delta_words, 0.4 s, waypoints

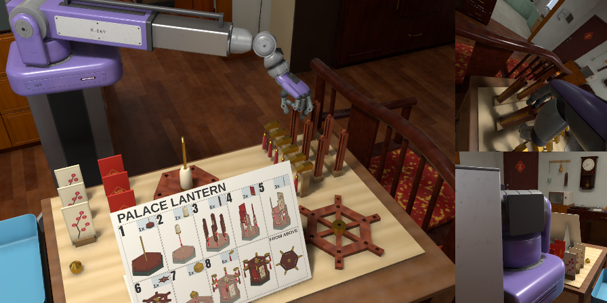R 200 849 1214, -4 99 -9, 90 0 -44, 38, tips 15 21 122, 24 74 123, 6 74 123, -8 31 78, -18 32 70. Base. Camera 1803, 0 64 77, 100 1 0

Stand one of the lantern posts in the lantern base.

R down 10 open 1t500500500i500501500m500500500r500500499l501500500
